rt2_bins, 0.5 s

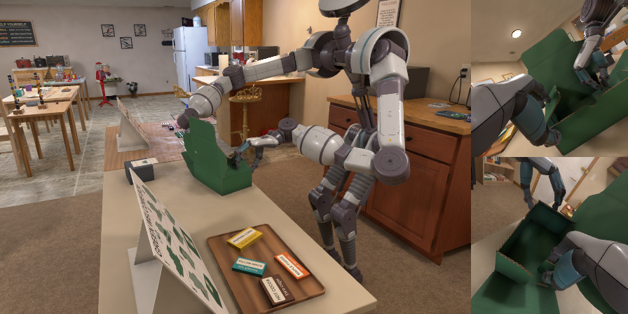R 775 -77 38, 1 0 -100, -8 100 0, 0, tips 25 47 153, 31 66 154, 6 59 150. L 639 89 95, 52 8 -85, -84 -13 -53, 69, tips 22 -14 153, 29 -105 155, 6 -100 154. Base. Camera 1126 1207 586, -35 -87 -35, -93 38 -2

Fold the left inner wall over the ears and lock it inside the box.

0 128 128 128 128 127 129 255 128 128 128 128 128 128 128 128 128 128 127 126 128 130 114 144 128 128 128 128 128 128 128 129 128 128 128 128
